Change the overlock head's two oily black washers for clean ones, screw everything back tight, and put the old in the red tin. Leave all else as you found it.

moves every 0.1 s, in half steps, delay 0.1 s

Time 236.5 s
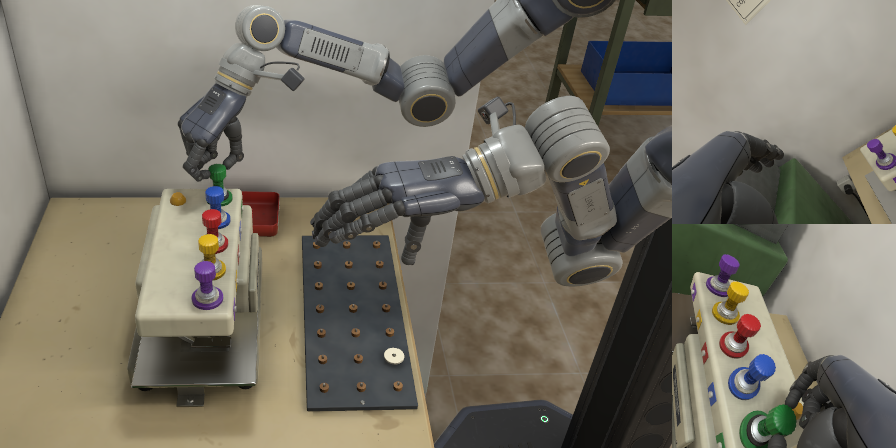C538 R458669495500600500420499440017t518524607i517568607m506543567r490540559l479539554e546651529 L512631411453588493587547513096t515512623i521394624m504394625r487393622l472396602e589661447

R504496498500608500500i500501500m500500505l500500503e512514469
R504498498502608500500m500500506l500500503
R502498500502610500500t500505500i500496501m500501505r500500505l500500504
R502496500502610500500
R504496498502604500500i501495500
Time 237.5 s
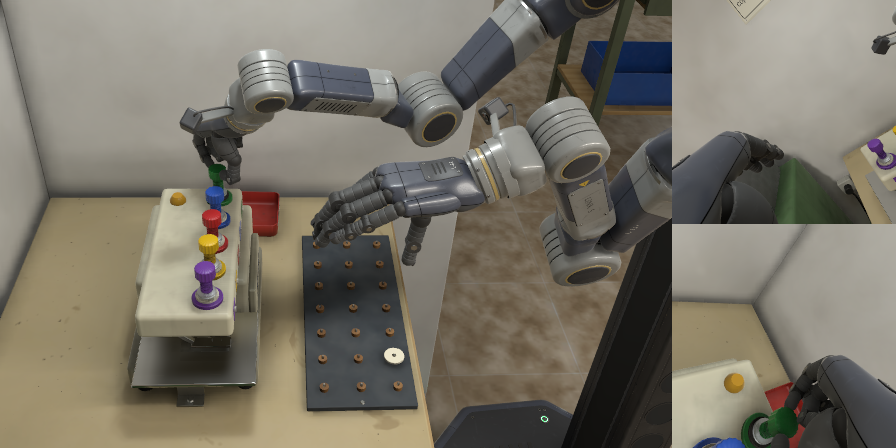C538 R459668494500600500437500578012t517527606i518564607m507544572r490540564l479539558e540645510 L512631411453588493587547513096t515512623i521394624m504394625r487393622l472396602e589661447

Rt501506498m500500497r500500497l501500498
Rm500500497l501500498
Rm500500497r500500497l500500498
R502498502500494500500m500500497r500500497l500500498
R500498502500484500500
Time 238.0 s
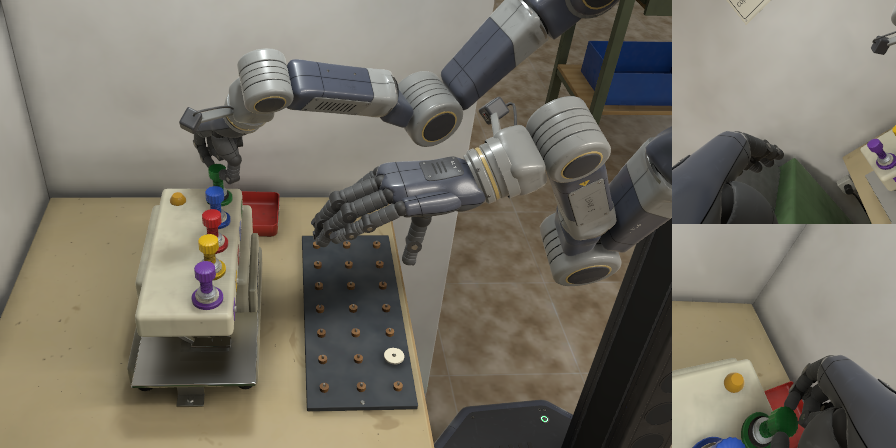C538 R459668494500600500437500577011t517528606i518565607m507544568r491540560l479539555e540645510 L512631411453588493587547513096t515512623i521394624m504394625r487393622l472396602e589661447

R500500502500458500500m500500497r500501498l500501498
R500500502500420500500
R500500502500398500500
R500500502500392500500m500501498r499501499l500501499e526524558
R500500500500390500500
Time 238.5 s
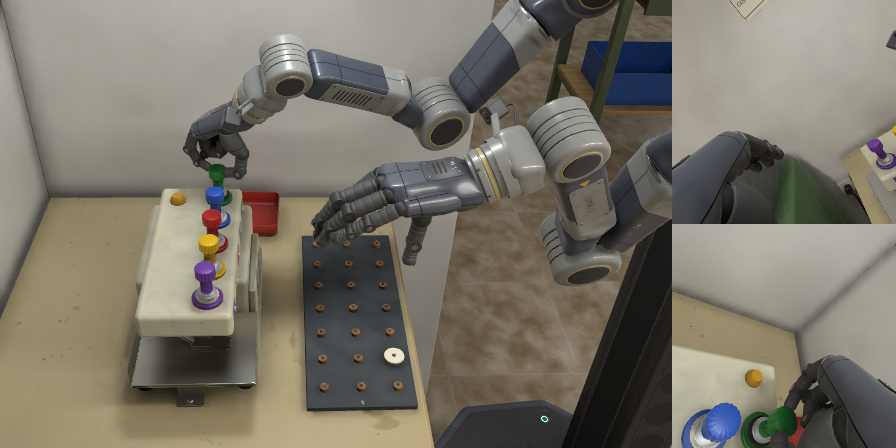C538 R459668494500600500406500533011t518528606i518565607m507544565r491541558l479540552e546652518 L512631411453588493587547513096t515512623i521394624m504394625r487393622l472396602e589661447

R500500500498390500500
R500500500498390500500t498505498r500501499l500501499
R500500498498390502500
R500498500498408502500t499502499i500497499
R500498500498442502500t501500500i500499500r500499501l500499501
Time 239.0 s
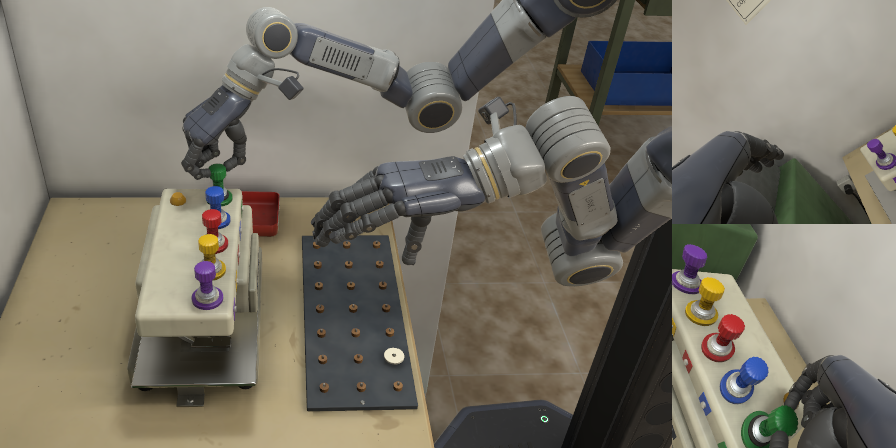C538 R458668494500600500424500435011t518528606i518565607m507545563r490542556l478542551e544649530 L512631411453588493587547513096t515512623i521394624m504394625r487393622l472396602e589661447

Rt501498500i500501500
R502500500498506500500t500497500i500503500
R504500500500540498500t499496500i500504500
R504500500500578498500t499497500
R506498500500600500500m500499503r500500502l501500501
